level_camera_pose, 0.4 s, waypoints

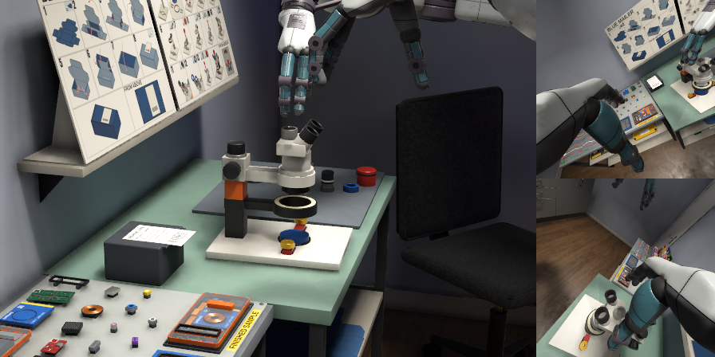R 63 357 1667, -2 100 -2, -21 -2 -98, 119, tips 21 -13 152, 33 130 154, 9 130 155. L 151 236 1269, 0 100 0, 98 0 -22, 119, tips 22 14 152, 30 -130 154, 6 -130 154. Base. Camera 662, 0 30 96, 100 -1 0
R516589667498600498479498402119t500500500i500500500m500500500 L538559567500600500598500478119t500500500i500500500m500500500 B500500500

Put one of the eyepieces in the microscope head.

R517585673499600499478498402106t500512502i500493501m500493500
